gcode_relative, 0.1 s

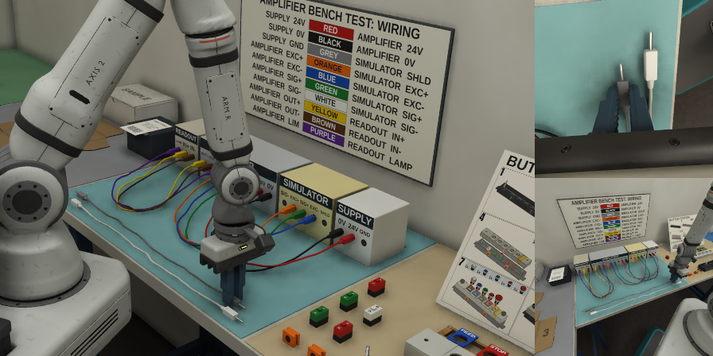R 259 -253 16, 0 0 -100, -89 46 0, 11. Base. Camera -719 -658 700, 86 31 -40, 35 -94 4

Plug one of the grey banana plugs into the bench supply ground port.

G91 G1 X0.0 Y0.0 Z10.0 A0.0 B0.0 C0.5 S0.0
